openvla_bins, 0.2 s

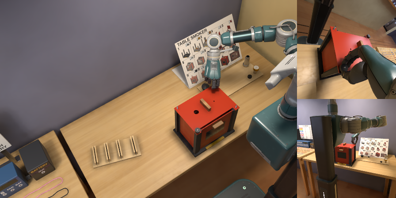R 336 -77 1540, 8 59 81, -9 81 -58, 15, tips 12 32 124, 24 63 126, 6 62 124, -10 43 56, -22 42 51. Base. Camera 1477, -9 -58 -81

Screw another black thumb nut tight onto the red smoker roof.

128 128 128 129 136 140 1 129 129 128 128 128 128 128 128 128 128 128 128 128 128 128 128 128 128
